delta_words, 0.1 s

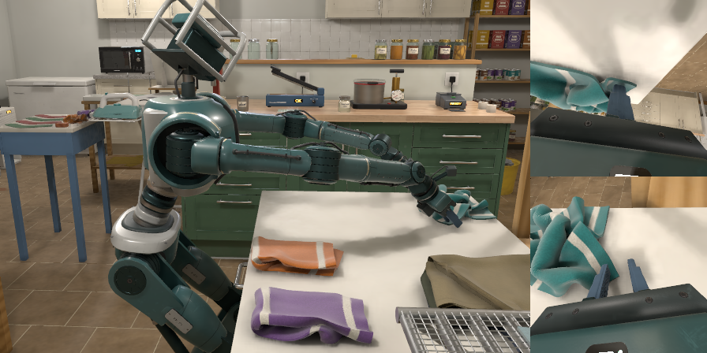R 522 494 1261, 68 70 20, 28 0 -96, 33. L 514 493 1503, 66 73 -18, 26 0 97, 0. Base. Camera 1312, 0 28 96, 100 0 0

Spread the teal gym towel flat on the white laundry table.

R left 4 down 5 near 11 cw 1 tipleft 1 close 1 L left 4 down 4 away 1 ccw 1 tipleft 1 B500500500
